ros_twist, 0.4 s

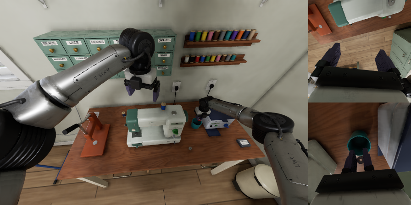R 585 -518 112, 0 0 -100, -28 -96 0, 19. L 543 -85 510, 2 -3 -100, -62 -78 1, 94. Base. Camera 237 -26 771, 67 -23 -71, -32 -95 0

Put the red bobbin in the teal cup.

right_twist: {linear: {x: 0.002, y: -0.001, z: -0.019}, angular: {x: 0.01, y: 0.00, z: 0.01}}
right_gripper: {position: 0.000}
left_twist: {linear: {x: 0.000, y: 0.000, z: 0.000}, angular: {x: 0.00, y: 0.00, z: 0.00}}
left_gripper: {position: 0.094}
cmd_vel: {linear: {x: 0.000, y: 0.000}, angular: {z: 0.000}}
